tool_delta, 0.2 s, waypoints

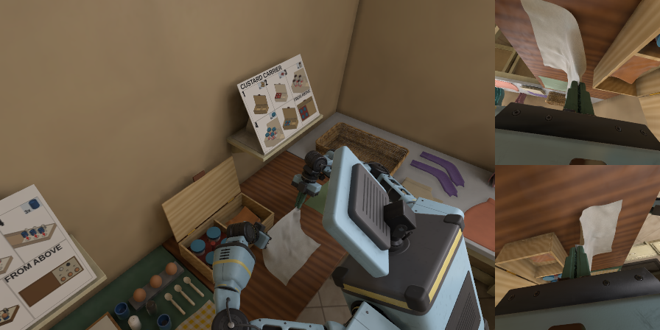R 218 989 899, -28 91 -31, 75 0 -67, 2. L 70 989 737, 44 74 50, -74 0 67, 2. Base. Camera 1141, 0 65 76, 100 0 0

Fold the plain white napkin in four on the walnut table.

R506486511500500500499 L510515509500500500503 B500500500
